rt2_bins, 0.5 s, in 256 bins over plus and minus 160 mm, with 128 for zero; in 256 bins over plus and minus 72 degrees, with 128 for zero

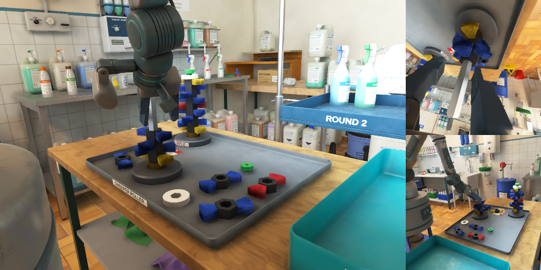R 545 96 166, 47 49 -73, -72 69 0, 57. Camera 15 -298 303, 87 41 -28, 41 -91 -4

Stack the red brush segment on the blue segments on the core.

0 119 74 131 128 128 93 94
